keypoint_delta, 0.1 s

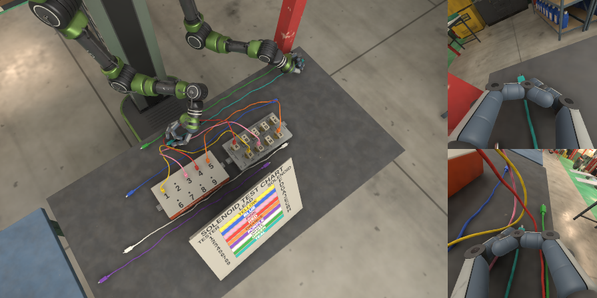R -211 1134 500, -73 47 -50, -68 -39 62, 0, tips 0 -19 145, 12 -21 98, -12 18 147. L 386 1139 925, 71 47 52, 36 39 -85, 0, tips 0 19 146, 12 22 98, -12 -18 147. Base. Camera 1979, 1 93 38, 100 -1 0

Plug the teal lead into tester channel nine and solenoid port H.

R498501502497499504504502498t500500501i500500500m500499500 L500501500500500501500500501t500500499i500500499m500500499 B500500500
